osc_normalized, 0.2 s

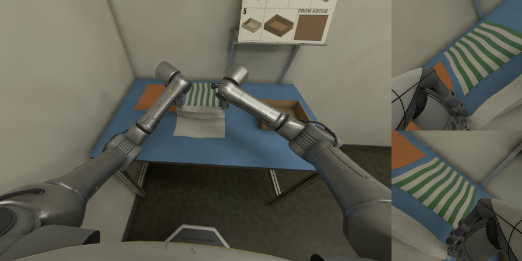R 743 -89 902, -13 -1 -99, 99 0 -13, 0, tips 17 41 133, 26 54 136, 6 53 135, -11 51 131. L 743 149 901, -12 0 -99, -99 0 12, 0, tips 16 -36 133, 25 -50 134, 8 -49 134, -11 -51 131. Base. Head 5 50. Camera 134 7 1415, 64 6 -77, 9 -100 0

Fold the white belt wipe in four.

[-0.061, 0.003, -0.063, 0.005, 0.079, 0.001, 1.00, 0.000, 0.000, 0.000, 0.000, 0.000, 0.000, 0.000, 0.000, 0.000, 0.000, 0.000, 0.000, -0.063, -0.001, -0.059, -0.005, 0.083, 0.000, 1.00, 0.000, 0.000, 0.000, 0.000, 0.000, 0.000, 0.000, 0.000, 0.000, 0.000, 0.000, 0.000, 0.000, 0.000, 0.000, 0.000, 0.000]
